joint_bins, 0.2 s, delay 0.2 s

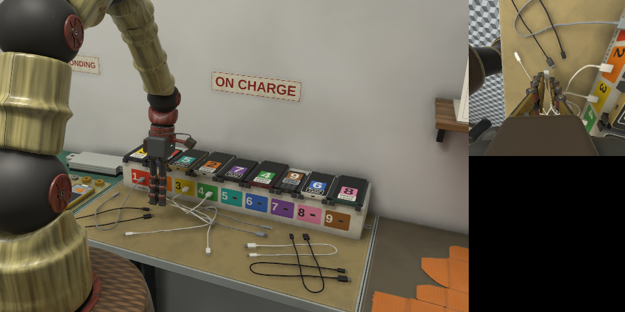R joints -2 24 37 81 2 46 -92, 579 26 70, -17 2 -99, 98 5 -17, 11. Torso joints 268. Base. Camera -448 -409 682, 89 20 -40, 23 -97 3

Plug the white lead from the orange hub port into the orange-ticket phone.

133 120 129 134 132 117 175 1 128 128 128 128
